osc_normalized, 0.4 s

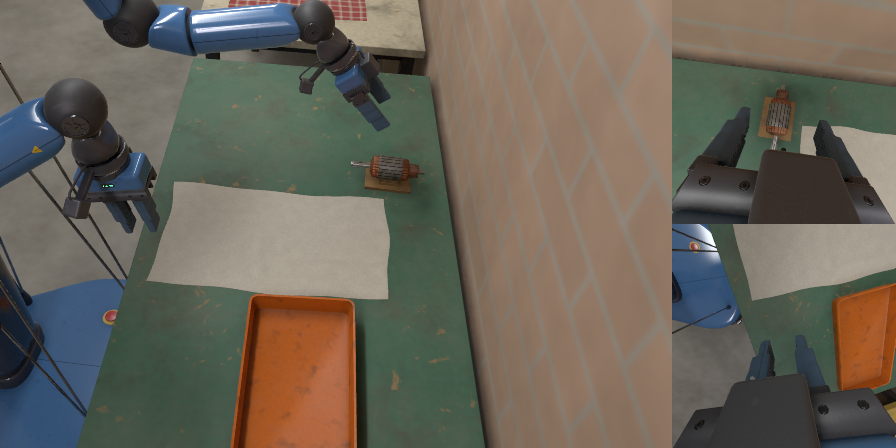R 347 -119 985, 20 7 -98, 98 4 20, 28. L 707 259 965, 64 1 -77, 1 -100 -1, 78. Camera 641 -739 1708, 0 68 -74, 99 9 8

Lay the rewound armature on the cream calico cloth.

[-0.001, 0.000, -0.222, 0.000, 0.000, 0.000, 0.41, -0.002, 0.000, -0.218, 0.000, 0.000, 0.000, -0.66]
